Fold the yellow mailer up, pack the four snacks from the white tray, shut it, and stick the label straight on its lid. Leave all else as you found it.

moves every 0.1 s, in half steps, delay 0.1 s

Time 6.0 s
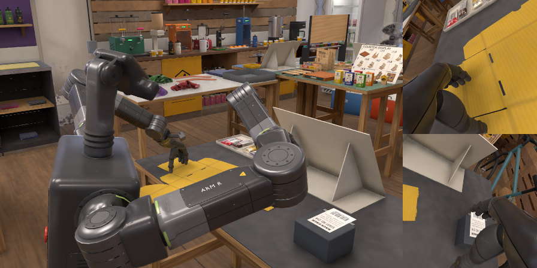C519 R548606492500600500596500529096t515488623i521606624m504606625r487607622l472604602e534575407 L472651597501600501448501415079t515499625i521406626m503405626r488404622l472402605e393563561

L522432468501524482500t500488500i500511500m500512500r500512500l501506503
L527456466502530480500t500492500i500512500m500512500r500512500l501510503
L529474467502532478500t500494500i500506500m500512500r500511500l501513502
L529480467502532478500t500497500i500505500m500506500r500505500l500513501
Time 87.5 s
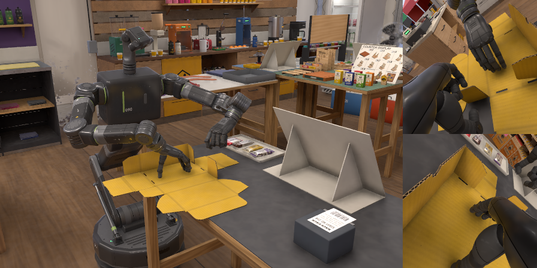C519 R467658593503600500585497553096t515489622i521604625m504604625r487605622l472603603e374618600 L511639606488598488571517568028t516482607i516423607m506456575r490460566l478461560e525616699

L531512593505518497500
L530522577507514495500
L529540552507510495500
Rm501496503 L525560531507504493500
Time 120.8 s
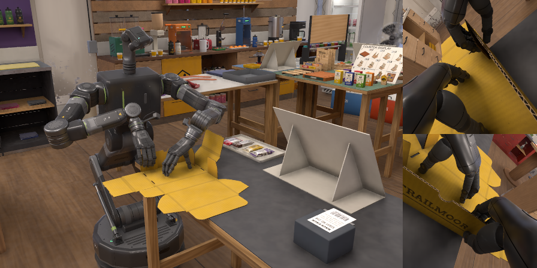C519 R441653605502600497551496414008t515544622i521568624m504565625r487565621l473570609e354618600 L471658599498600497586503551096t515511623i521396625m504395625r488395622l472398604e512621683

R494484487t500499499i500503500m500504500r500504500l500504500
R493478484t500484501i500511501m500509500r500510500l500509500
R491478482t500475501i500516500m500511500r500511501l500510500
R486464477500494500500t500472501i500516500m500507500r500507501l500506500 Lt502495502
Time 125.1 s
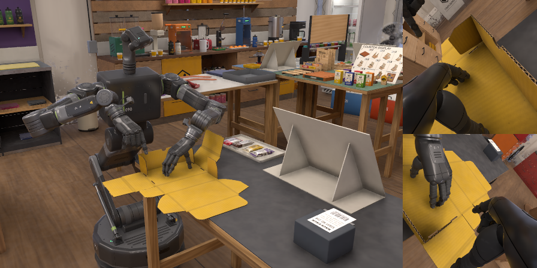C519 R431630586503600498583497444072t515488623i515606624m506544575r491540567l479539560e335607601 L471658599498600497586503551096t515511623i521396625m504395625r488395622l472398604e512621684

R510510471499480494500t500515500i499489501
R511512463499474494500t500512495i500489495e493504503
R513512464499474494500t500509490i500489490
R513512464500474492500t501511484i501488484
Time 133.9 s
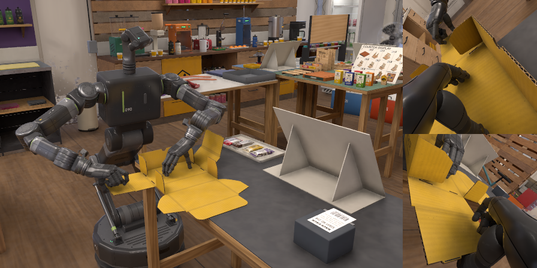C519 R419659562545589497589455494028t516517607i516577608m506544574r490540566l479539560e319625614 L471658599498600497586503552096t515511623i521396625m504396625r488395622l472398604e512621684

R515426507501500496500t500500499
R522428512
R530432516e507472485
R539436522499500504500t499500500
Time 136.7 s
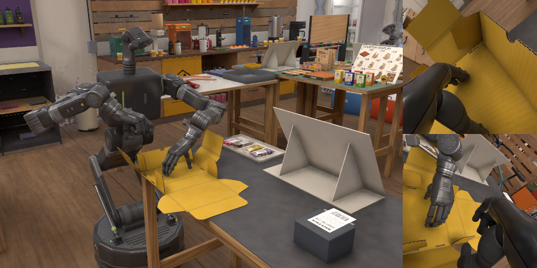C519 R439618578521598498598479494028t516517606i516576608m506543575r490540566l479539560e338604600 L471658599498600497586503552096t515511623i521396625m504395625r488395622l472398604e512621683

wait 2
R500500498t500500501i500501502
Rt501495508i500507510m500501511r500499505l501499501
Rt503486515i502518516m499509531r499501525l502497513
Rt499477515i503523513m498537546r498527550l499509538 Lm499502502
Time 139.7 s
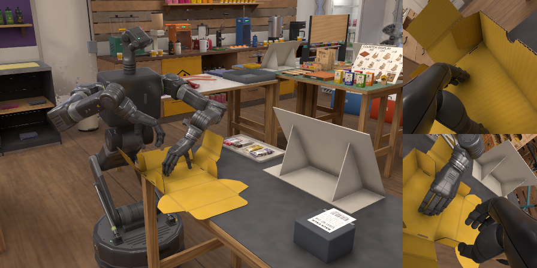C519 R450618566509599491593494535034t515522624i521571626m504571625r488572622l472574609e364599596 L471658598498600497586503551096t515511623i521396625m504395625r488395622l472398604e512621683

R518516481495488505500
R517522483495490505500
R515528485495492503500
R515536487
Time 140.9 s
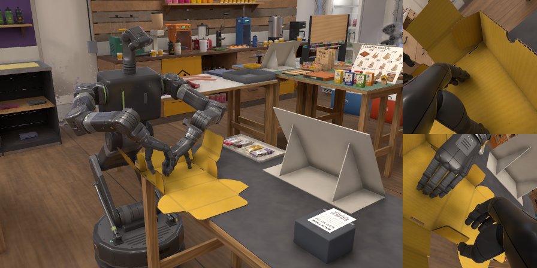C519 R458641558506599487589500546034t515522624i521571626m504571625r488572622l472574609e378605599 L471658598498600497586503551096t515511623i521396625m504395625r488395622l472398604e512621683

R500520498
hold
R500500500t500501500i500498500m500499500r500498500l500499500 Lt499495501
R498500500t500505500i500495500m500495500r500494500l500495500 Lt499494502
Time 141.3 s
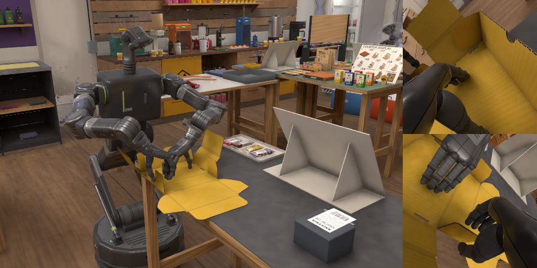C519 R458647558506599487589500546034t515522624i521571626m504571625r488572622l472574609e378608599 L471658599498600497586503551096t515511622i521396625m504395625r488395622l472398604e512621683

Ri500494500
R498500498t500505500i500494500m500495500r500494500l500495500
Rt500504500i500494500m500495500r500494500l500495500
Rt500504500i500494500m500495500r500494500l500495500 Lt500494501
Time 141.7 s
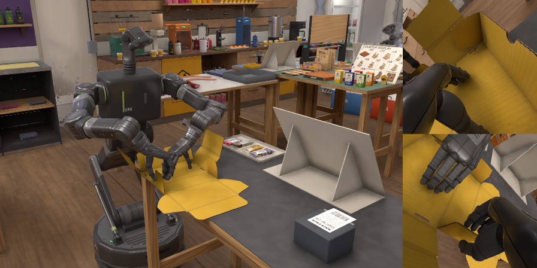C519 R458647558506599487589500546024t515527624i521565626m504566625r488566622l472569609e377608599 L471658598498600497586503551096t515512623i521396625m504396625r488395622l472398604e511621683

Rt500504500i500494500m500495500r500494500l500494500
Rt500504500i500494500m500495500r500494500l500494500
Rt500505500i500494500m500495500r500494500l501494500
Rt500505500i500494500m500495500r500494499l501494500
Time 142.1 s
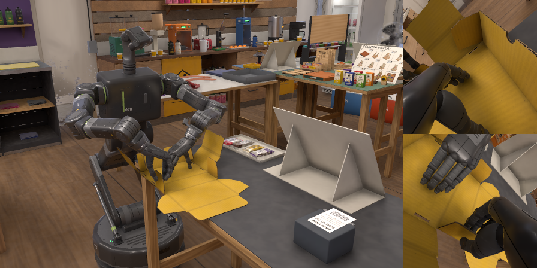C519 R458647558506599487589500546012t515532624i521557626m504560625r488558622l472562609e377608599 L471658599498600497586503551096t515511623i521396625m504395625r488395622l472398604e512621683

Rt500505500i500495500m500495500r500494499l500494500
Rt499505500m500495500r500496500l500495500 Lt499495501
Rt500502500i500497499m500497500l500496500
Rt501511496i500492497m500498498r500498499l500495500
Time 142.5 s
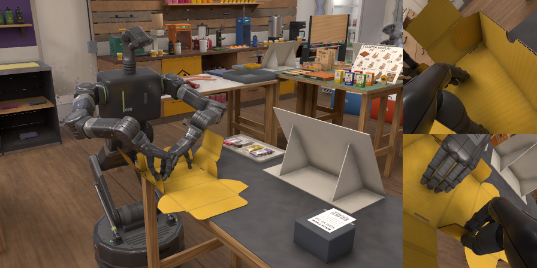C519 R458647558506599487589500546002t515536625i521552626m504554625r487552622l472554609e377608599 L471658599498600497586503551096t515511623i521396625m504395625r488395622l472398604e512621683

Rt502520491i499488495m500497497r500497498
Rt503526488i499486494m501495497r501496498
Rt502520492i499489495m501497498r501497499
Rt501516494i498490496m500497499
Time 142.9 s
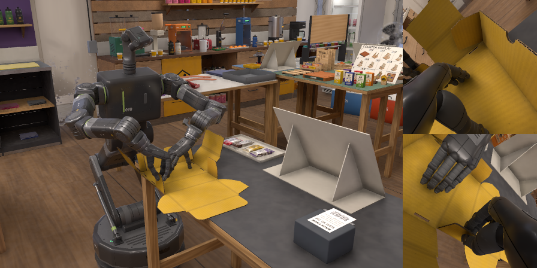C519 R458647558506599487589500546000t516538624i522550626m504553624r487551621l472549610e377608599 L471658599498600497586503551096t515511623i521396625m504396625r488395622l472398604e512621683

Rt501518493i496489495
Rt501517494i498489496
Rt502519492i499488495
Rt503522491i499487494m501496498r500496498
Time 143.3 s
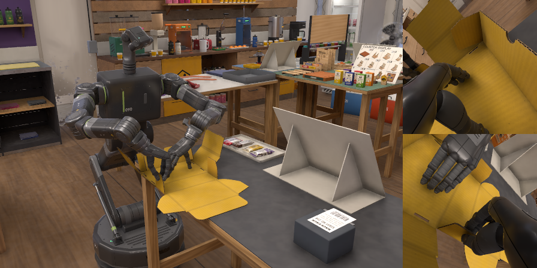C519 R458647558507599487589500546000t515538624i521551626m504553625r488551622l472549609e377608599 L471658599498600497586503551096t515511623i521396625m504395625r488395622l472398604e512621683

Rt503524490i498486494
Rt502519492i499488495
Rt502518493i500489495m500497498
Rt503520491i499487494m500496498
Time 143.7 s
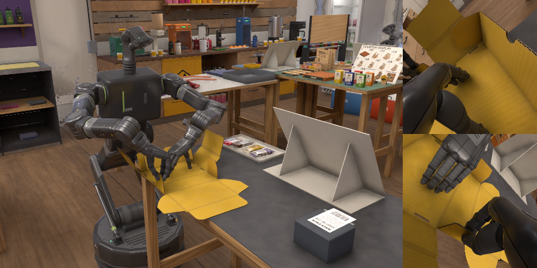C519 R458647558507599487589500546000t515538624i520551626m504553625r487551621l472549609e377608599 L471658599498600497586503551096t515511623i521396625m504395625r488395622l472398604e512621683

Rt502517494i498489496m500497499
hold
Rt502519492i500487494m500497498r501497499
Rt502521491m500496498
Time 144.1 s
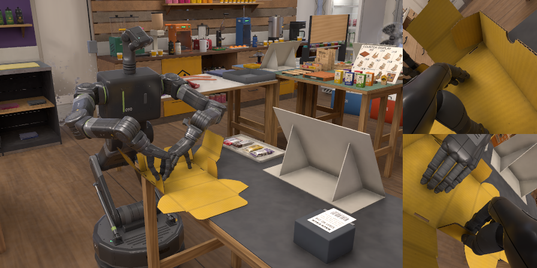C519 R458647558507599487589500546000t515538624i521550626m504553625r487551621l472549609e377608599 L471658599498600497586503551096t515511623i521396625m504395625r488395622l472398604e512621683

Rt502517493i498490495m500498498
Rm500498499
Ri498489496
Rt502519492i498487495m500497499r501496498
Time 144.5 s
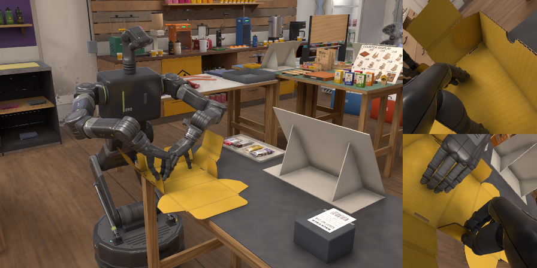C519 R458647558507599487589500546000t516538624i521551625m504553624r487551621l472549609e377608599 L471658599498600497586503551096t515511623i521396625m504395625r488395622l472398604e512621683

R498498500t502522491i498486494m500496498
Rt502523490i498485493m500495498
Rt503523490
Ri501486494m501496498
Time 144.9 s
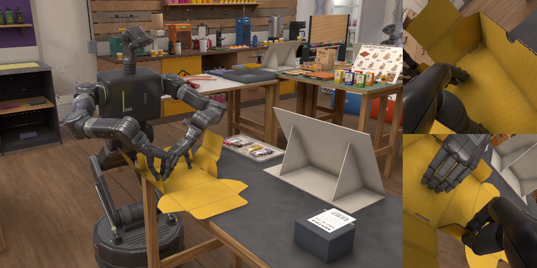C519 R458647558506599487589500546000t515538624i518550625m503552624r487551621l472549609e377608599 L471658598498600497586503551096t515511623i521396625m504395625r488395622l472398604e512621683

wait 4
L501512506t499497500i500499500m500502502r500498500l500498499
L501484506t499490503i500505501m500504501r500502500l500503501
L501444504t500487502i500511501m501510500r500508500l500507504
L501404504502498498500t501486501i500510500m501510499r500511500
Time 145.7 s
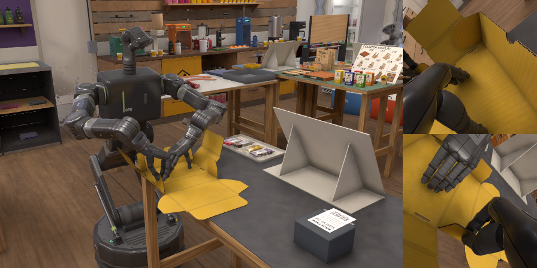C519 R458647558507599487589500546000t515538624i517550625m504552624r487551621l472549609e377608599 L471657599499600499586502551095t514507624i521397625m503396626r488395622l472398604e512620683

L499392514500490502500t501492499i500506498m500510499r500511500l500504502
L498406522499480504500t500494499i500507499m500512500r500511500l501507503
Rt503523490i502485493m500497499 L499434526499470508500t500491499i500512500m500512500r500511500l501511502e532476526
L499456528498466510500t500488500i500513500m500512500r500511500l500515502
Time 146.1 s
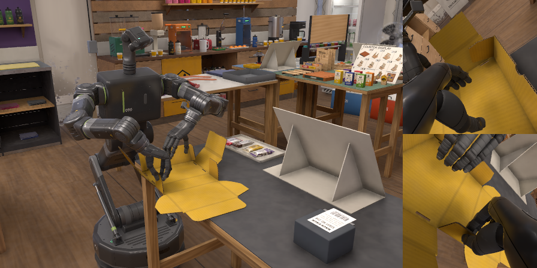C519 R458647557507599487589500546000t515538624i517551625m504552624r487551621l472549609e376608599 L471638601498600499582502557068t515493624i521410625m504410625r488409622l472406607e515612684

Rt501520492i500487495m500498499 L498474530498464512500t500489500i500512500m500512500r500512500l500512500
Rt497517494i493492497m500499500r500501501 L496476530496464511500t501493500i500503500m500502500r500507500l500505500
Rt498519492i493491496m500497499r500501501 L496482530496464511500t502478495i500511498m500506498r500506500l500504500
Rt498515494 L496484530496462511500t500499500i500503500m500503500l500502500
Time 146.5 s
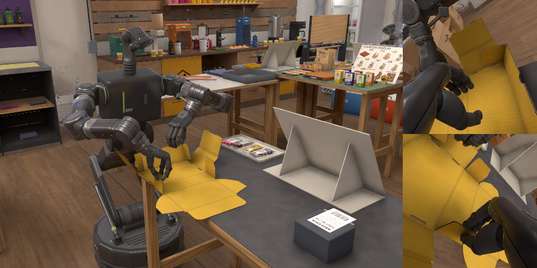C519 R458647557506599487589500545000t517539624i524551626m504554625r488547620l472549609e376608598 L471631606491600496564509576042t515481624i521424625m504424625r488423622l473422609e522611692

Rt499513495i498488495 L496486530498462512500t500495499i500505500m500504500
Rm500495497 L494486529498464512500t499510502i500497501m500501501
L494486529496464509500
L494488529496462509500
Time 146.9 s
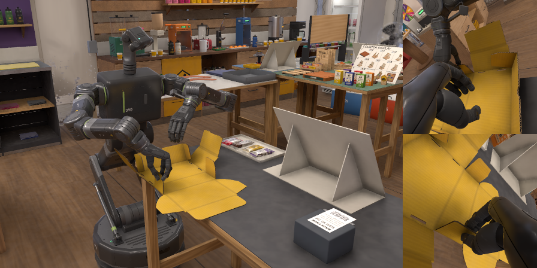C519 R458647558507599487589500546000t517539624i521552626m504554626r488548620l472549609e376609598 L470628612485598490541515590031t515474623i521429625m504427625r488426622l473424609e527612700

L492492531496462509500
Rt498514494m501496498 L490496531496464511500
L486500530494464511500
L486504530494464509500
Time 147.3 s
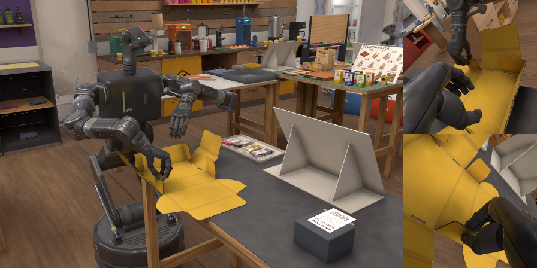C519 R458647558507599487589500546000t517539624i521552626m504554625r488547620l472549609e376608598 L468626618482597482515521597038t515480624i521427625m504427625r488426622l473424609e529613705

L482508531494464509500e499512506
L480514529492464509500e496516499
Rt497513495r500499500 L476520530492464509500e489526492
L474524530492464509500e483534484
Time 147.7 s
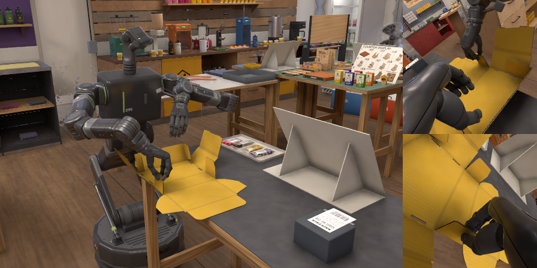C519 R458647558507599487589500546000t517539624i521552626m504554625r488547620l472549609e376608599 L465628623482594472488526596038t515480624i521427625m504427625r488426622l473424609e529616707

L472524529490464508500e478536477
L474526528490466508500
L488532512495478505500
L501538494498492502500
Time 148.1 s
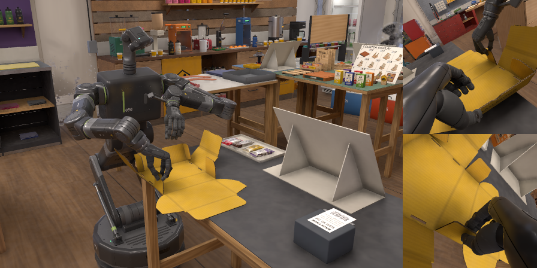C519 R458647558507599487589500546000t516539624i521551626m504554625r488547620l472549609e377608599 L460633629484591461462530587038t515480624i521427625m504427625r488426622l473424609e525623703

L511544484
L511546484
L511546484
Rt497513495r501498499 L509542485e501514516
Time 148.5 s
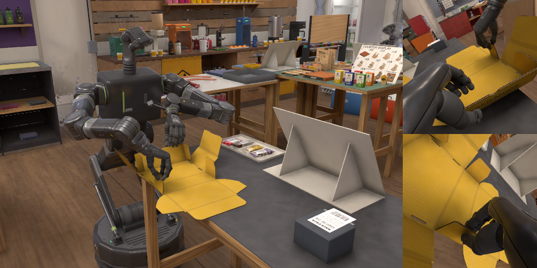C519 R458647558507599487589500546000t516539624i521551626m504554625r488547620l472549609e377608599 L461642626485590460459531586038t515480624i521427625m504427625r488426622l473424609e524629705

L506526491
hold
Rt496513495r500499499 L500500502
Lt500497500i500503500m500503500r500503500l500502500
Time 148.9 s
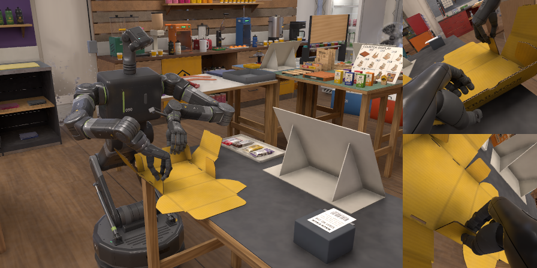C519 R458647558507599487589500546000t517539624i521551626m504554625r488547620l472549609e377608599 L463648624485590460459531586038t515480624i521427625m504427625r488426622l473424609e524631708

Lt500495500i500505500m500505500r500506500l500505500
Lt500495500m500505500
Lt500496500i500505500m500505500r500506500l500505500
Lt500496500i500505500m500505500r500506500l500505500
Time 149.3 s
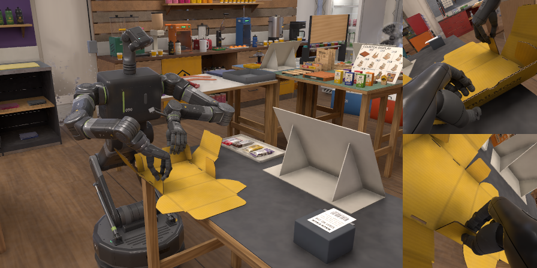C519 R458647558506599487589500546000t516539624i521551626m504554625r488547620l472549609e377608599 L462648624485590460459531586028t515475624i521431625m504432625r488431622l472429609e524631708

Lt500496500i500505500m500505500r500506500l500505500
Lt500496500i500505500m500505500r500506500l500505500
Lt500496500i500505500m500505500r500506500l500505500
Rt497515494i499487495m500496498r501498499 Lt500496500i500505500m500505500r500506500l500505500
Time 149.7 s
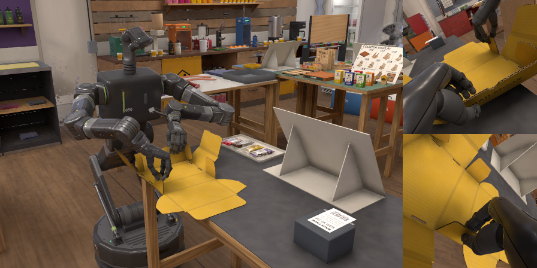C519 R458647558506599487589500546000t516539624i521551626m504554625r488547620l472549609e377608599 L462648624485590460459531586017t515470624i521438625m504438625r488439622l472435609e524631708

Lt500496500i500505500m500505500r500506500l500505500
Lt500496500i500505500m500505500r500506499l500505500
Lt500495500i500505500m500505500r500505499l500505500
Lt500495500i500506500m500505500l500506500
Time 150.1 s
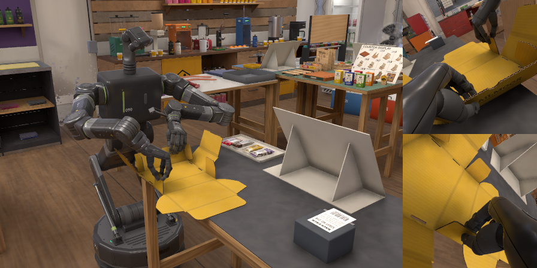C519 R458647558506599487589500546000t516539624i522551626m504554625r488547620l472549609e377608599 L463648624485590460459531586006t515466624i521444626m504445626r488447622l472441609e524631708

Lt500495500i500505500m500504500r500502500l500505500
hold
Lt501486494i499508496m500504497r500504500l501505500
Lt503471486i499516492m500507495r500504500
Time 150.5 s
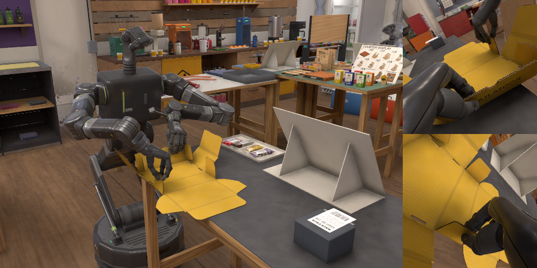C519 R458647558506599487589500546000t516539624i522551626m504554625r488547620l472549609e377608599 L463648624485590460459531586000t515463625i521447626m504448626r488449621l472447609e524631708

Lt505462478i498521489m501510494r501506498
Lr501506497
Rt496517493i498486494m500495498r501497499 Li495521489m501510495r501506497
Li496522489
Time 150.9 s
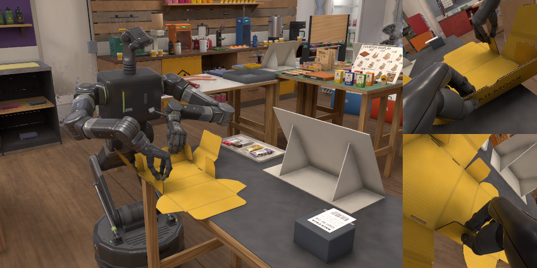C519 R458647558506599487589500546000t516539624i522551626m504554625r488547620l472549609e377608599 L462648624485590460459531586000t516460624i522448626m506449625r487451622l473451609e524631708

Rt496518493r501497498 Lt504464480
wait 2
Rt497520492i497486494r500499499
Rt497521491i497485493m501495498
hold
Lr502507497
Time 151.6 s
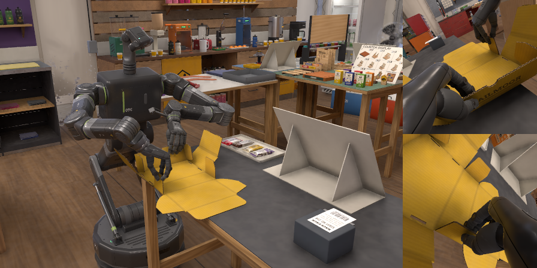C519 R458647558506599487589500546000t516539624i522551626m504553625r488546619l472549609e377608599 L462648624485590460459531586000t516460624i522448626m506449625r487451622l473451609e524631708

hold
hold
Ri501483493 L505494497509498506500
L508492489519496510500
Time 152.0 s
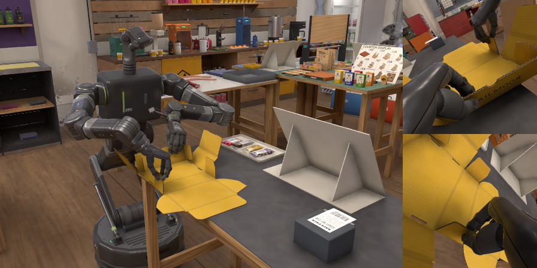C519 R458647558506599487589500546000t515539624i518551626m505553625r488546619l472549609e377608599 L462648624485591461459530586000t517460624i522448626m506449625r488451622l473451609e524631708

L509492487524496513500
Ri496485493m500494497 L509494487524498513500
Rt498522491r499503502 L509494487522498510500
R501500504 L512494490520498510500
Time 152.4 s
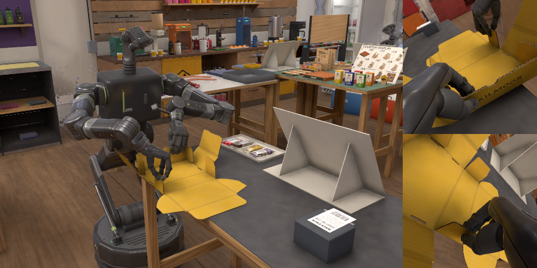C519 R458647558507599487589500545000t516539624i525550626m505553625r489546618l472549609e377608599 L464647621477594475455512589000t517460624i522448626m506449625r488451622l473451609e523627704

R514500513 L520494502515498507500
R528498522 L531496518506500503500r501508495
R536498527 L538498526
R538498527 L539498528
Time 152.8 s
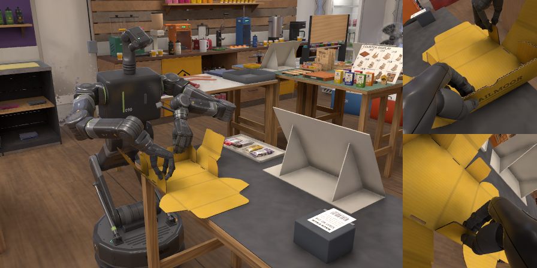C519 R462647560506599487589500545000t516538624i526550625m505553625r488549620l472549609e378609599 L469646623474595483455503589000t516460624i522448626m506449625r488451622l473451609e525625705

R538498526t499522490r500499500 L538498526e520488543
R536498525 L538498526
R536500525 L536498525
R536500527t499522491i494484493 L536498525
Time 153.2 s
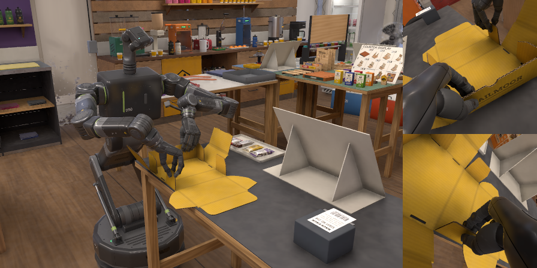C519 R470647565506599487589500545000t517538624i526550625m505553625r488548620l472549609e383609600 L477646628473595483455504589000t516460624i522448626m506449625r488451622l473451609e529623714

R536498525e527492507 L536498525
R532498522 L534498523
R520498514i499484493r501498499 L524500515504498501500
L509502504508498501500
